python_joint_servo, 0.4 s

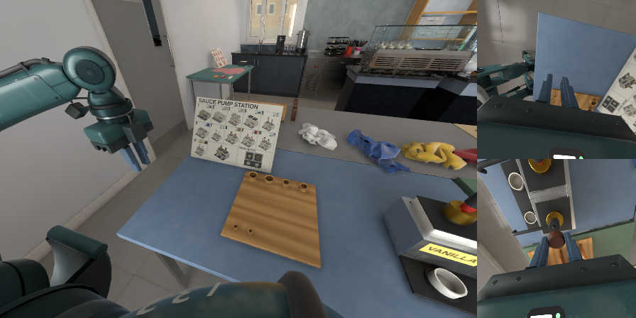R joints 121 55 -121 39 -75 100 -107, 494 -588 295, 1 0 -100, 100 -5 1, 31. L joints 119 83 -98 124 106 -106 -49, 327 352 260, 0 0 -100, 100 -4 0, 17. Torso joints 360. Base. Camera 111 26 519, 74 24 -63, 30 -95 0
right.servo_j([2.109, 0.957, -2.110, 0.680, -1.310, 1.741, -1.861])
right.gripper.move(0.031)
left.servo_j([2.085, 1.442, -1.703, 2.156, 1.842, -1.845, -0.861])
left.gripper.move(0.017)
torso.move(0.360)
base.move(0.000, 0.000, 0.000)

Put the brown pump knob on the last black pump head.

right.servo_j([2.108, 0.981, -2.111, 0.730, -1.316, 1.722, -1.835])
right.gripper.move(0.000)
left.servo_j([2.085, 1.441, -1.703, 2.156, 1.843, -1.845, -0.860])
